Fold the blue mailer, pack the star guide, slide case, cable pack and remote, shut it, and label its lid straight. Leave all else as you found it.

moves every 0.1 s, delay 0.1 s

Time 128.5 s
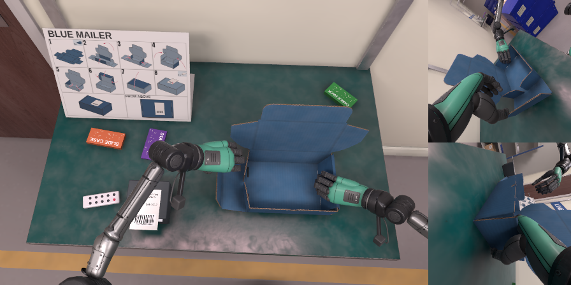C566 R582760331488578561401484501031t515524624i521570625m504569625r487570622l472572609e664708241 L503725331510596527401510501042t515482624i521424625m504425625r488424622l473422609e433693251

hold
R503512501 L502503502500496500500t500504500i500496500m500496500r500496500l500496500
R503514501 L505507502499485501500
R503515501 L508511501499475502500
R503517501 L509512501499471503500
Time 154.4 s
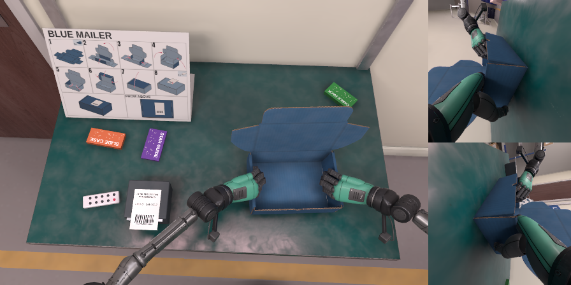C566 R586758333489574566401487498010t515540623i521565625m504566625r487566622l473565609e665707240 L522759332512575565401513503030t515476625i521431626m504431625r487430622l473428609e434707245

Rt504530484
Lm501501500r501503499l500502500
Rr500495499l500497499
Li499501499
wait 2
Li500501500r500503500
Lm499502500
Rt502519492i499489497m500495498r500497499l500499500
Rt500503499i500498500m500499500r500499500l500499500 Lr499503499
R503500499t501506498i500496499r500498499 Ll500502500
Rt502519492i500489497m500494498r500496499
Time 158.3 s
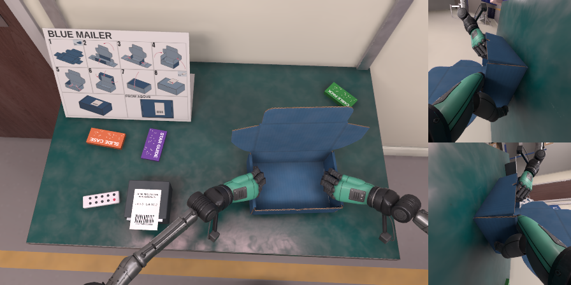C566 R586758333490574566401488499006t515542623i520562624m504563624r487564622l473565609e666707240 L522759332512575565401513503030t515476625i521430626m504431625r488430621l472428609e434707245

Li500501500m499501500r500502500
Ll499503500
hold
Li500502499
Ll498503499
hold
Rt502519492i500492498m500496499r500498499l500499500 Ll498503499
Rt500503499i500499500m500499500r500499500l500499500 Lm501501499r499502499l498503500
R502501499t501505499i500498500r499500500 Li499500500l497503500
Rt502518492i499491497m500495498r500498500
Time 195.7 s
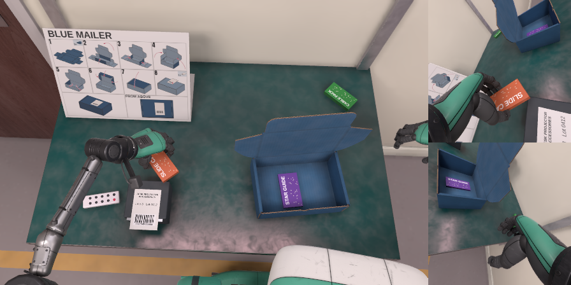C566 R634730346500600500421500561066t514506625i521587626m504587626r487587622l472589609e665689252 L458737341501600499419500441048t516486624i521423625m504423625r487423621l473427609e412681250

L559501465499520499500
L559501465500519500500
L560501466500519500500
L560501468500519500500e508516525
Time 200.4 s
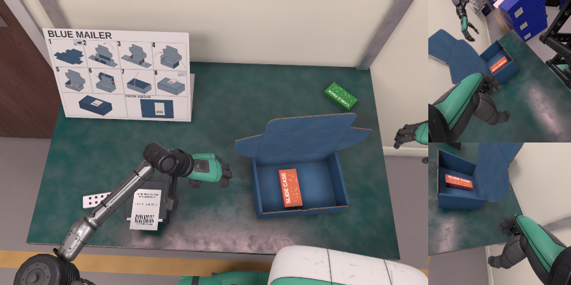C566 R634730346500600500421500561066t514506625i521587626m504587626r487587622l472589609e665689252 L490737322501600500400501491054t515488624i521418625m504419625r487417621l473416609e414687257

L436503496499468499500
L437503497499467499500e501461454
L436503498499467500500e505468460
L437504498500467500500e507475465
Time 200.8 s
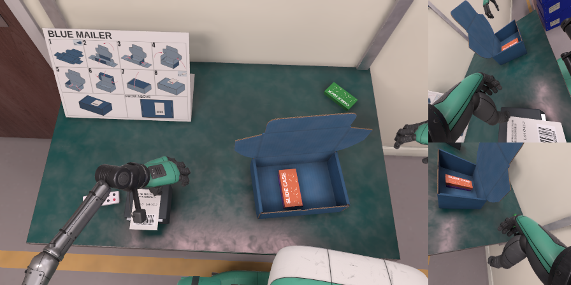C566 R634730346500600500421500561066t514506625i521587626m504587626r487587622l472589609e665689252 L465739321501600499411501454054t515488624i521418625m504419625r487417621l473416609e412670237

L437504497500467499500
L437503496500467499500
L436503496499467499500
L437503497499467500500
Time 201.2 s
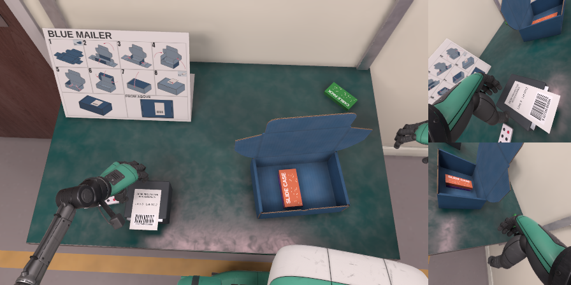C566 R634730346500600500421500561066t514506625i521587626m504587626r487587622l472589609e665689252 L439740320503600500442501419054t515488624i521418625m504419625r487417621l473416609e415661224

L438504497499467500500
L440504497500467500500
L448507498500467500500
L461511499500469500500
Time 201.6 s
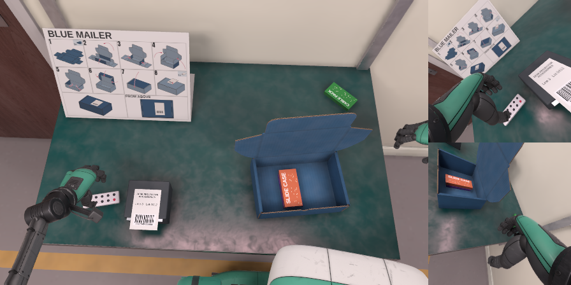C566 R634730346500600500421500561066t514506625i521587626m504587626r487587622l472589609e665689252 L414742319503600500485500401054t515488624i521418625m504419625r487417621l473416609e417655221

L486522502500479500500
L508531505
L522530505
L522523504
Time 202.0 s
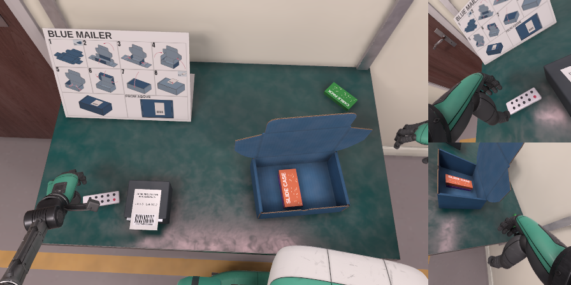C566 R634730346500600500421500561066t514506625i521587626m504587626r487587622l472589609e665689252 L406750319503600501516500401054t515488624i521418625m504419625r487417621l473416609e419646232

L516512502
hold
L501501499
hold
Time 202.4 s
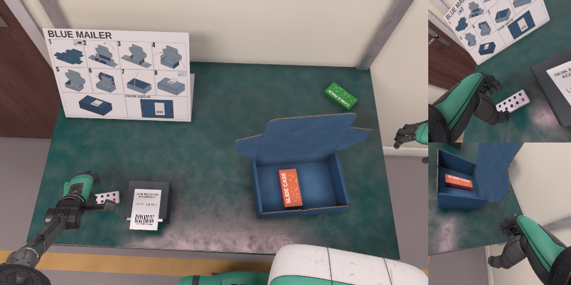C566 R634730346500600500421500561066t514506625i521587626m504587626r487587622l472589609e665689252 L412756320504600500516500401054t515488624i521418625m504419625r487417621l473416609e424639248

hold
hold
hold
L504510495
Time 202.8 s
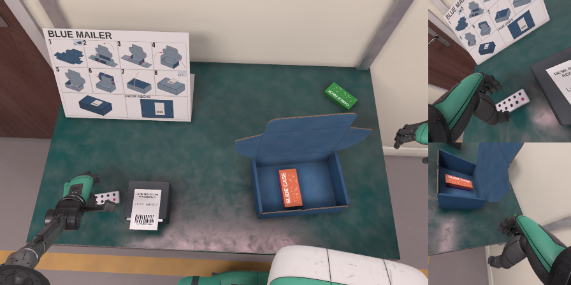C566 R634730346500600500421500561066t515506625i521587626m504587626r487587622l472589609e665689252 L412757320504600501516500401054t515488624i521418625m504419625r487417621l473416609e424639248

L508520490500500501500
L506525492
L502521497
L500512500
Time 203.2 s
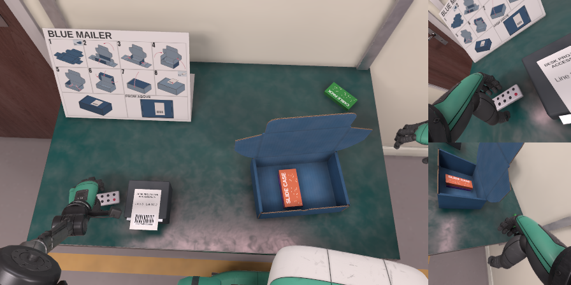C566 R634730346500600500421500561066t514506625i521587626m504587626r487587622l472589609e665689252 L414763317503600500516500401054t515488624i521418625m504419625r487417621l473416609e426639256

L500504500
hold
Lt500497500i500503500m500503500r500503500l500502500
Lt500495500i500505500m500505500r500505500l500504500
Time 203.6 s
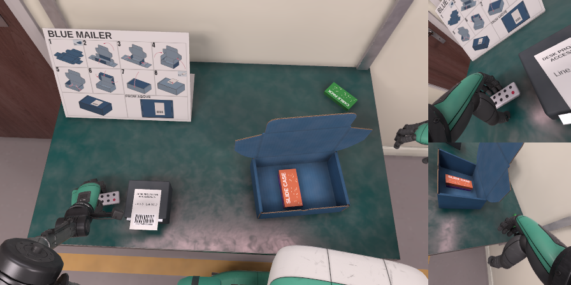C566 R634730346500600500421500561066t514506625i521587626m504587626r487587622l472589609e665689252 L415766317503600500516500401055t515488624i521418625m504419625r487418621l473416609e425641258

Lr500505500l500504500
Li500505500m500505500r500505500l500504500
Lt500495500i500505500m500505500r500505500l500504500
Li500505500m500505500r500505500l500504500
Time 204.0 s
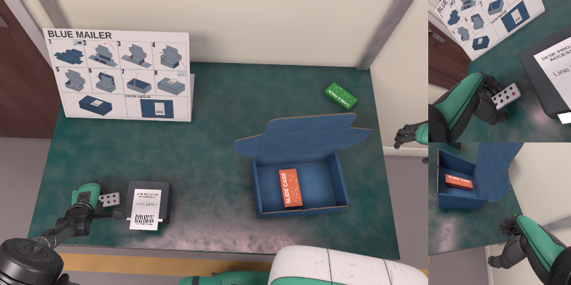C566 R634730346500600500421500561066t514506625i521587626m504587626r487587622l472589609e665689252 L415766317503600500516500401049t515487625i521423625m504423625r487422621l473420609e425641258

Lt500495500i500505500m500505500r500505500l500504500
Lt500495500i500504500m500505500r500505500l500504500
Lt500494500i500505500m500505500r500505500l500505500
Lt500494500i500505500m500505500r500505500l500505500
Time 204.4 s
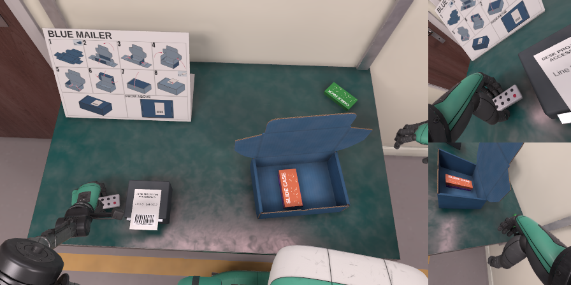C566 R634730346500600500421500561066t514506625i521587626m504587626r487587622l472589609e665689252 L415766317503600500516500401041t515485625i521429625m504430625r487429621l473425609e425641258

Lt500493500i500504500m500505500r500505500l500505500
Lt500492499i500505500m500505500r500505500l500505500
Lt501494499i500501500m500501500r500505500l500507500
Lt501487498i500504499m500501499r500502500
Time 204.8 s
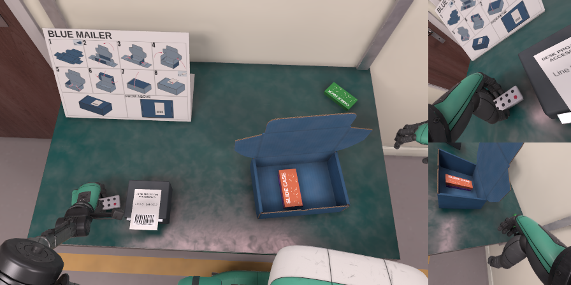C566 R634730346500600500421500561066t514506625i521587626m504587626r487587622l472589609e665689252 L415766317503600500516500401035t515484625i521434625m504434626r487435622l472431609e425641258

Lt501480496i499507498m500503498r500502499
Lt501479496i499508498m500504498r501503499
Lt501479496i499510497m500506498l500501500
L500496500r501503499
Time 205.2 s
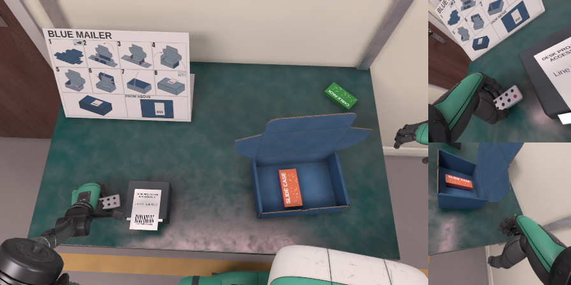C566 R634730346500600500421500561066t514506625i521587626m504587626r487587622l472589609e665689252 L415766317503600500516500401033t515482624i521434625m504434625r487435622l472437609e425641258

L500492500i500510497l500501500
L500485500t500480496
L500481499
L500478499
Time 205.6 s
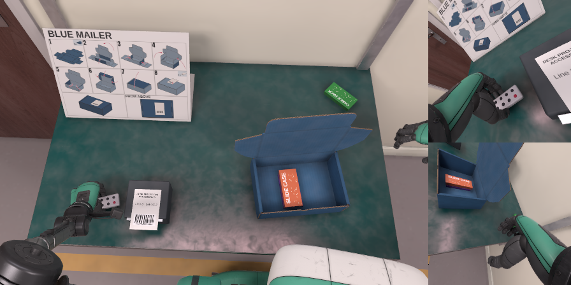C566 R634730346500600500421500561066t514506625i521587626m504587626r487587622l472589609e665689252 L415763317503600500516500401033t516482625i521434625m504435625r488436621l472438609e426639256

L500479499
L500486499
hold
L500500500
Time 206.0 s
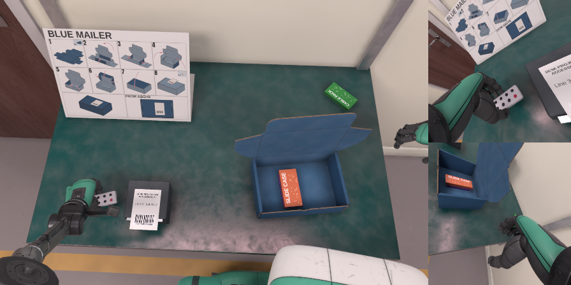C566 R634730346500600500421500561066t514506625i521587626m504587626r487587622l472589609e665689252 L415755317503600501516500401033t516482625i521434625m504435625r488436621l472438609e427635250

hold
L500499499500501499500
L499499491501503499500e491507477
L499499483502506498500t499479496r500502499e489509469
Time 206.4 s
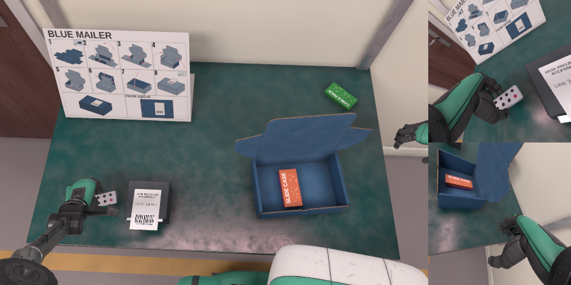C566 R634730346500600500421500561066t514506625i521587626m504587626r487587622l472589609e665689252 L415755317503600500515500401033t516482625i521434625m504435625r488436621l472438609e427636249

L499499478502508498500e495503476
L499498475503510498500
L497498462504515498500
L497497447505521497500
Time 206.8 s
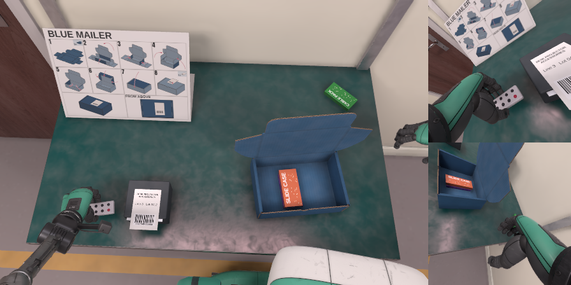C566 R634729346500600500421500561066t514506625i521587626m504587626r487587622l472589609e665689252 L414755311505600503507503400033t515482625i521434625m504435625r488435621l472438609e425636240

L496495436507525496500
L498494434507527495500
L508491441508529494500
L523488455508531494500
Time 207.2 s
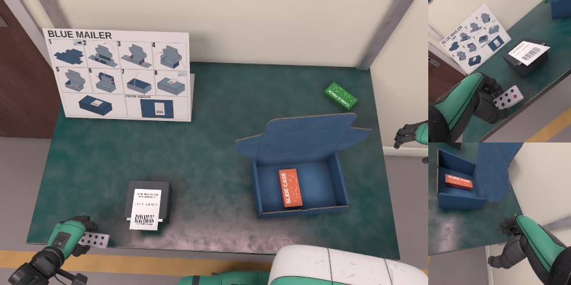C566 R634730346500600500421500561066t514506625i521587626m504587626r487587622l472589609e665689252 L413753286514599510475513404033t515482625i521434625m504435625r488435621l472438609e427633241

L540484478508531494500
L552481497508530495500
L559479510508529495500
L561480516508528494500e510490508
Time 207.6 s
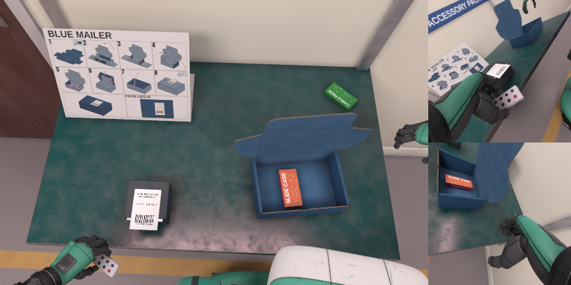C566 R634730346500600500421500561066t514506625i521587626m504587626r487587622l472589609e665689252 L427746275527595512440527425033t515482625i521434625m504435625r488435621l472438609e428632240

L561483521508527494500
L560487526508527494500
L558491532508527494500
L557494536508527494500
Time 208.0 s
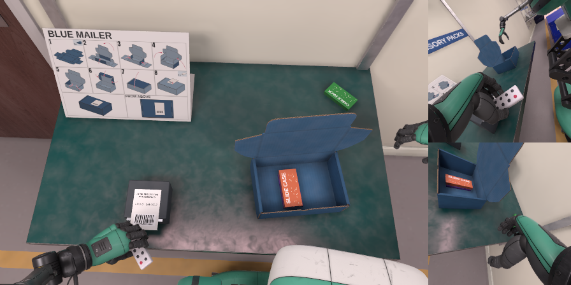C566 R634730346500600500421500561066t514506625i521587626m504587626r487587622l472589609e665689252 L452739282539591510420539455033t515482625i521434625m504435625r488435621l472438609e431629243

L557494538508526495500
L557492538508524495500e489521526
L558489537505517496500e493517527
L557487535502510498500e498512526
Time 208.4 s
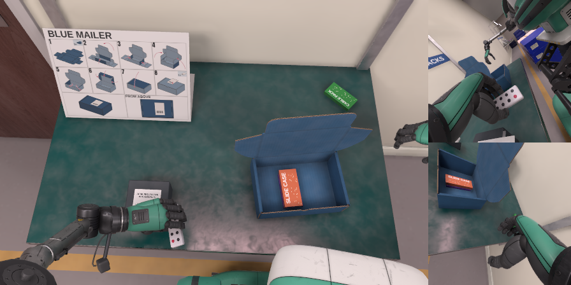C566 R634730346500600500421500561066t515506625i521587626m504587626r487587622l472589609e665689252 L474737295548588502413548491033t515482625i521434625m504435625r488435621l472438609e427636251

L553485531501506499500e502507524
L546486527502504499500e506505524
L537488522502503499500e507503521
L528491517501502499500e506503517
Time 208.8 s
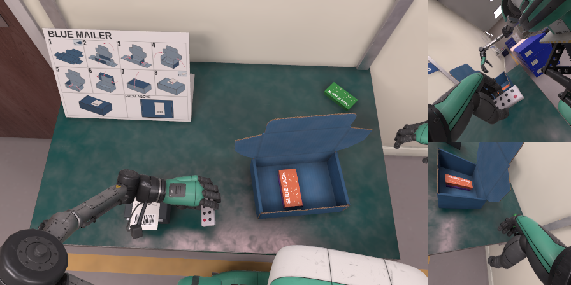C566 R634730346500600500421500561066t514506625i521587626m504587626r487587622l472589609e665689252 L495732307549587498413550501033t515482625i521434625m504435625r488435621l472438609e428640262

L516494509
L506497504
hold
Lt499480496r500502500
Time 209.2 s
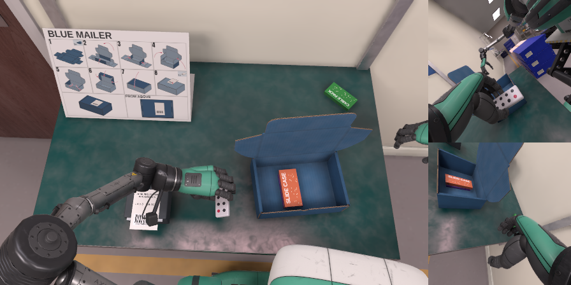C566 R634730346500600500421500561066t514506625i521587626m504587626r487587622l472589609e665689252 L502730311550587497413550503033t515482625i521434625m504435625r488435621l472438609e429640266

hold
hold
B499498504
B497493513
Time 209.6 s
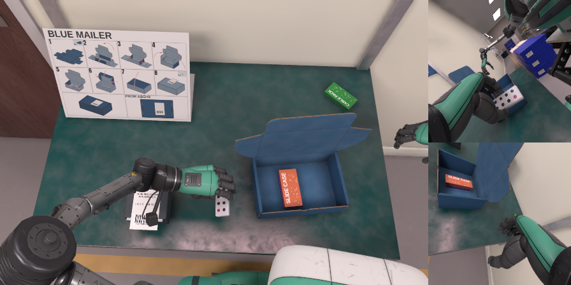C566 R634730346500600500421500561066t514506625i521587626m504587626r487587622l472589609e665689252 L502729312550586498414550503033t514482625i521434625m504434625r487434622l472438609e429640266

Lr500504499 B495486527
B494478540
B493472553
B492466563
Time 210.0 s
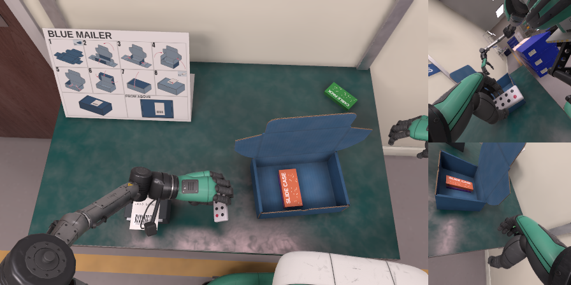C566 R630729350500600500417500556066t515506625i521587626m504587626r487587622l472589609e668689258 L501730307550586501414550498033t514482625i521434625m504434625r487435622l472438609e431640257

B491462571
B490459576
B490458580
B490457581
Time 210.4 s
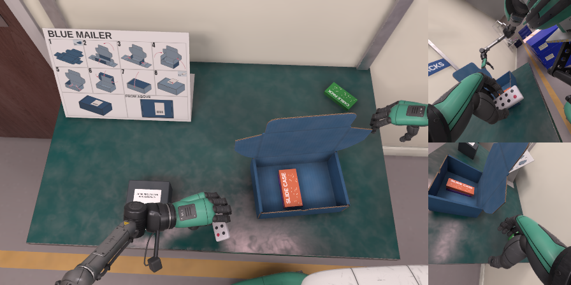C566 R619730362500600500408500539066t514506625i521587626m504587626r487587622l472589609e673689278 L500729295549586511416550481033t514482625i521434625m504434625r487435622l472438609e441640232

B490458579
B490461574
B491465567
B493469558
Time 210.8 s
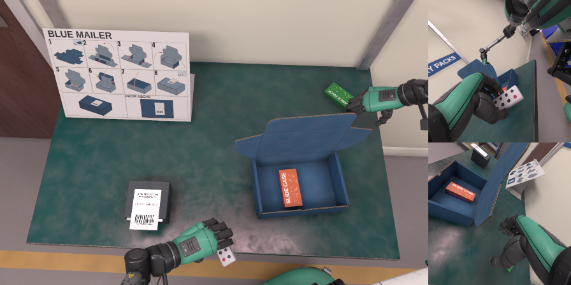C566 R605730371500600500402500520066t514506625i521587626m504587626r487587622l472589609e674689303 L502729282546586520421550465033t514482625i521434625m504434625r487435622l472438609e458640206

L499500500 B494475547
B495482534
B497490520
hold
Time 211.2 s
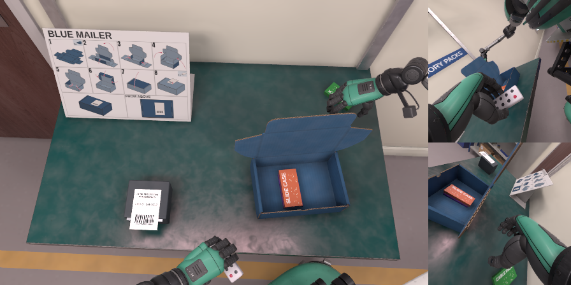C566 R592730376500600500400500503066t514506625i521587626m504587626r487587622l472589609e672689318 L505729272542587527428550452033t514482625i521434625m504434625r487435622l472438609e472640192

hold
hold
hold
hold
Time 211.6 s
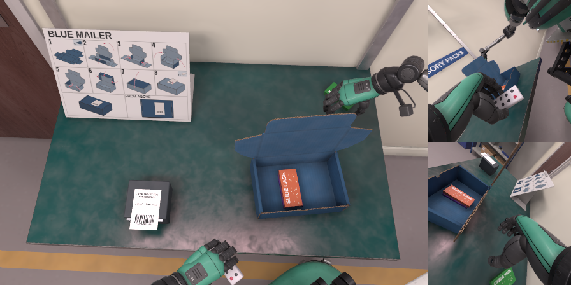C566 R590730377500600500400500502066t514506625i521587626m504587626r487587622l472589609e671689319 L505730271542586528429550451033t514482625i521434625m504434625r487435622l472438609e473640191

R506502507500512501500t500498500i500502500m500503500r500503500l500502500
R511504514500525501500t501495500i500505500m500506500r500506500l500504499
R514505517499532501500l500504499
R514505517499532502500
